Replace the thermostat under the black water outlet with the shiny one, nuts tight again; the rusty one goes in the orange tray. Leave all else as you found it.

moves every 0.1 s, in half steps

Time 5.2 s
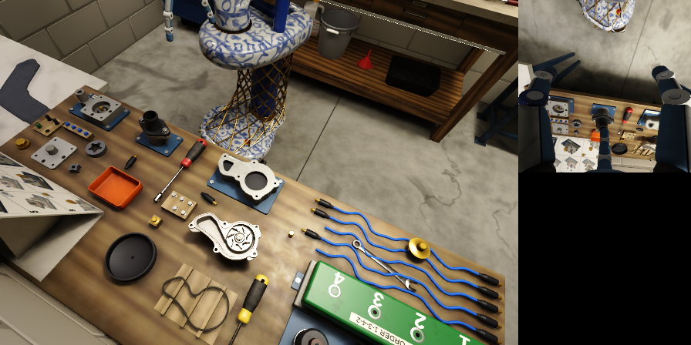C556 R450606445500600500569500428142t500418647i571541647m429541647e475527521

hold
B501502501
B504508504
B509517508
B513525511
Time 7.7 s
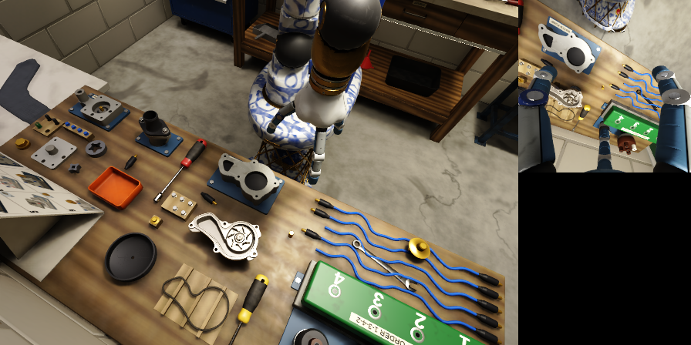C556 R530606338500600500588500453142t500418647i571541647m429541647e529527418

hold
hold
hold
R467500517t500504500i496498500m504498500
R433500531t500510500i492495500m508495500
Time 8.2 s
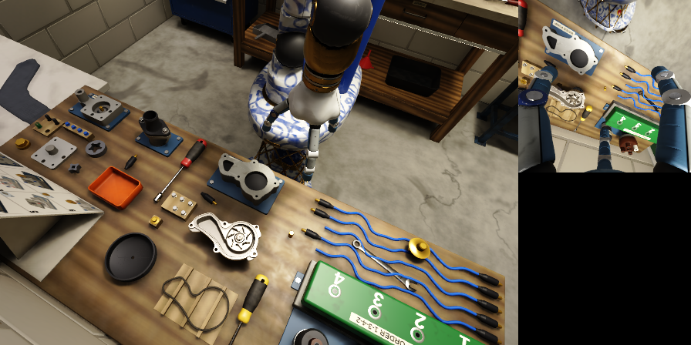C556 R525606340500600500588500453142t500421647i568539647m432539647e529527419

R412498542t500512500i490494500m510494500
R408500544t500510500i491495500m509495500
R406500546t500507500i491495500m509495500
R404500546t500505500i491495500m509495500
R404500546t500505500i491495500m509495500
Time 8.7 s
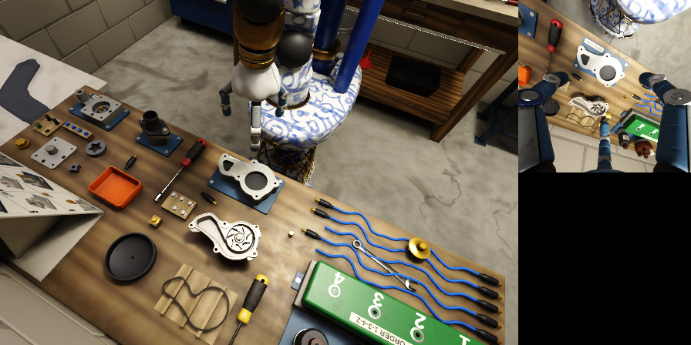C556 R500606352501600499589499453109t500435647i554531647m446531647e528526427

R404500544t500506500i491495500m509495500
R404498546t500507500i497498500m503498500
R404498544502498502500t500508500i497498500m503498500
R404500546t500505500i500500499m500500499
R404500544t500504500i488493499m512493499
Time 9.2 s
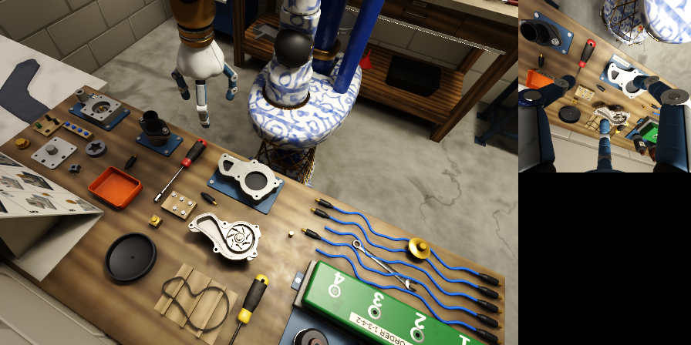C556 R474606364501600500589499454093t500445647i547527647m453527647e525526426

R404500544t500498500i499499500m501499500
R404502544t500502499i499500500m501500500
R404506544i503502500m497502500
R406514544t500503500
R408526542
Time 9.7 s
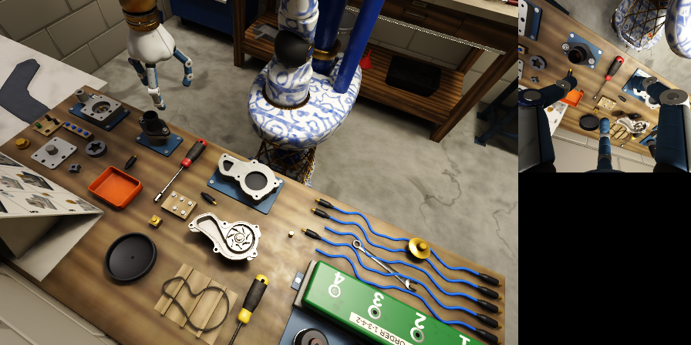C556 R450607375501600500589499454088t500447646i545526647m455526647e517528418

R412538540
R420552537
R433566531
R455568520
R475562511
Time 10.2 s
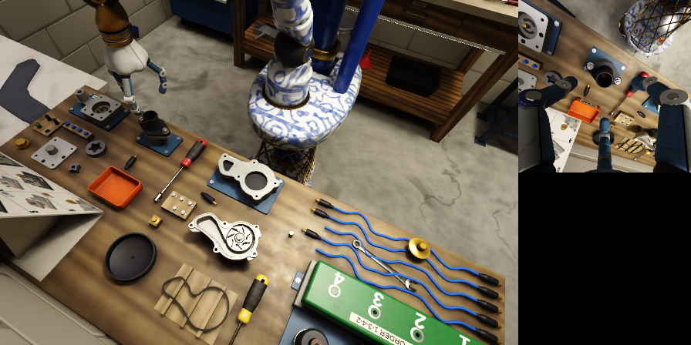C556 R430623385500600500589500454088t500447647i545526647m455526647e504533409

R492538504
hold
hold
hold
R492532506
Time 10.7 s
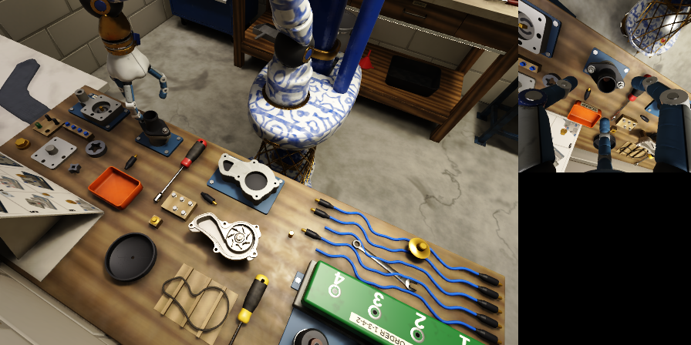C556 R430626385500600500589500454088t500447647i545526647m455526647e502534408

R485566511
R488574507
R496564504
R502538502500500500500
R502512500
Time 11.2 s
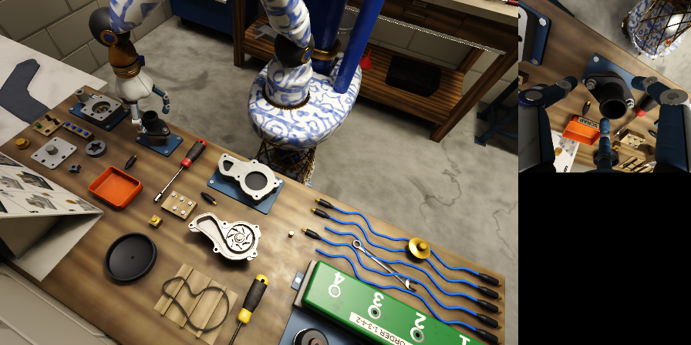C556 R428643387500600500589500454088t500447647i545526647m455526647e495538404

hold
hold
hold
hold
R498512500
R500524502
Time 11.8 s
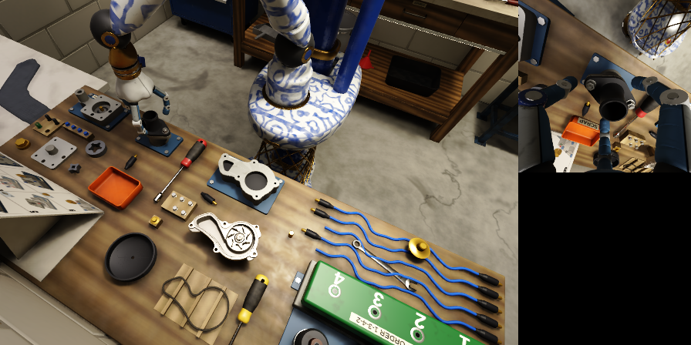C556 R427644386500600500589500454088t500447647i545526647m455526647e495538404

R504522508e498504492
R513514513
R532506507
R544502500
R527498487
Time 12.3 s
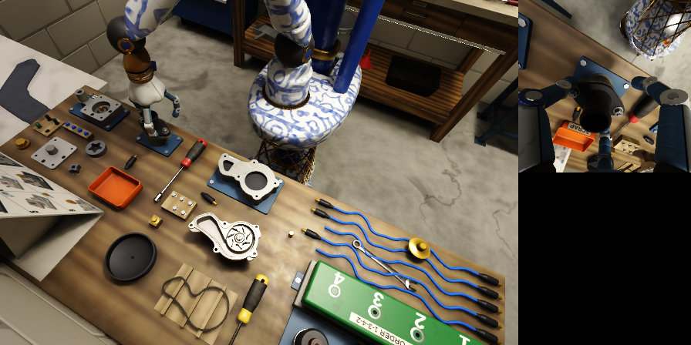C556 R434647388500600500589500454088t500447647i545526647m455526647e498537404

R499498480
R487500481
R489500483
R491500482
R493500486t500505500
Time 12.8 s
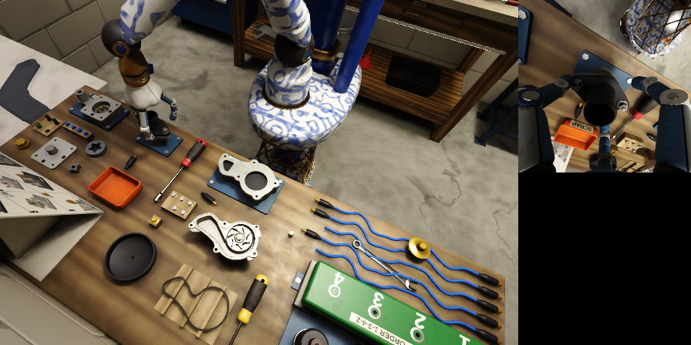C556 R432647384500600501588500453092t500442647i545526647m455526647e497538402

R482500501
R473500515t500508500
R483500525t500506499
R499500526t500501500
R505498516t500498500
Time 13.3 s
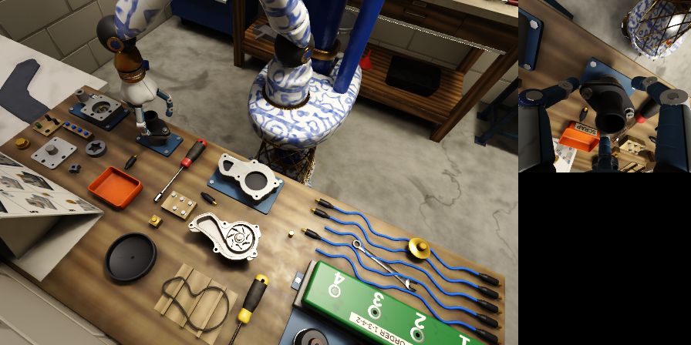C556 R429647389500600500589500454086t500450646i545526647m455526647e494538403

hold
R500500500
hold
R504500500
R522500497
R538500492
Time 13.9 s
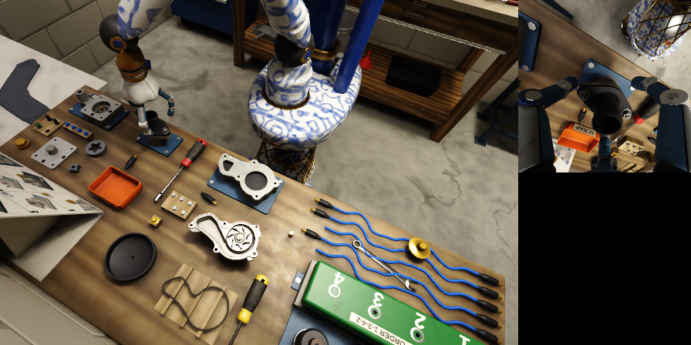C556 R431647389500600500589500454088t500448647i545526647m455526647e496537404

R525500485
R499500478
R487500477
R487498477
R497500474
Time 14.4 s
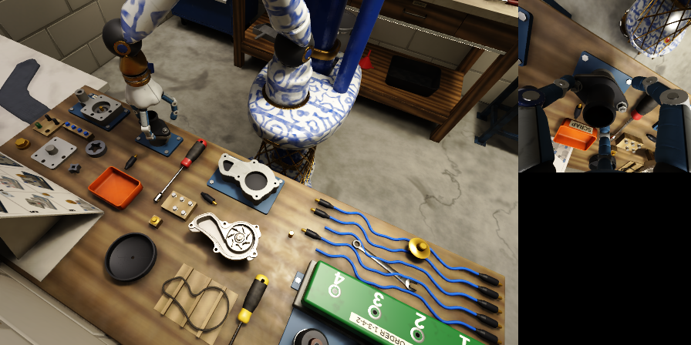C556 R432647385500600500588500453091t500444647i545526647m455526647e496538403

R503500474t500506500
R499500476t500509500
R489500483t500511500
R481500519t500510500
R484500551t500501500
